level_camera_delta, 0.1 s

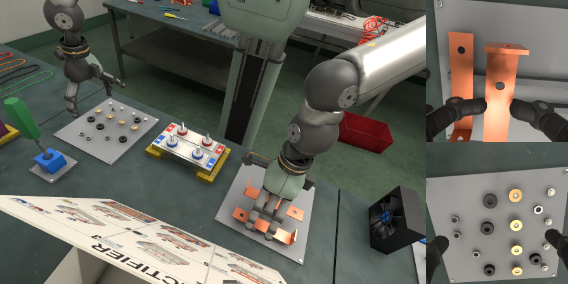R -308 429 540, 0 100 0, 43 0 90, 108, tips 0 -64 145, 23 103 129, 0 61 147, -23 102 129. L 192 461 262, -1 100 0, 43 0 90, 22, tips 0 22 129, 23 -78 145, 0 -18 130, -23 -80 144. Base. Camera 517, 9 72 69, 99 -12 0

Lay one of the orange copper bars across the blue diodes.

R500500500500500500484t500507500i500500500m500489500r500500501 L477466516500500500485t500495498i500500500m500506497r500502501 B500500500
